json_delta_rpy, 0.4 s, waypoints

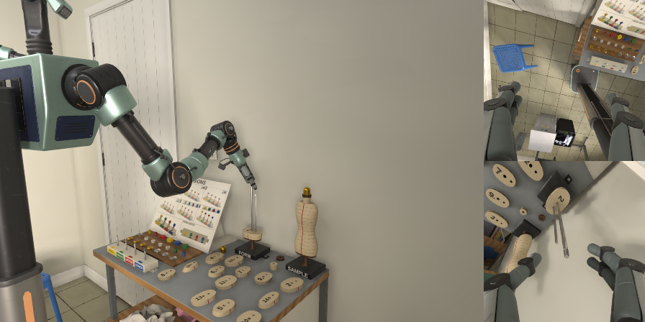R 587 -408 300, 37 -31 -87, 77 63 10, 70, tips 0 -44 145, 12 43 147, -12 43 147. L 314 327 527, 0 0 -100, 0 -100 0, 126, tips 0 75 145, 12 -74 147, -12 -74 147. Base. Camera -498 -995 591, 85 50 -16, 50 -87 -2

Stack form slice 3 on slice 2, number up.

{"right": {"position": {"x": -39.1, "y": -38.2, "z": 29.7}, "rotation": {"roll": 0.6, "pitch": 0.1, "yaw": 10.5}, "thumb": {"thumb_x": 0.0, "thumb_y": 0.3, "thumb_z": 0.0}, "index": {"index_x": 0.0, "index_y": -0.4, "index_z": 0.0}, "middle": {"middle_x": 0.0, "middle_y": -0.4, "middle_z": 0.0}}, "left": {"position": {"x": 0.0, "y": -0.5, "z": -0.4}, "rotation": {"roll": 0.0, "pitch": -0.1, "yaw": 0.0}}, "base": {"forward": -0.4, "left": -0.3, "turn_left": 0.0}}
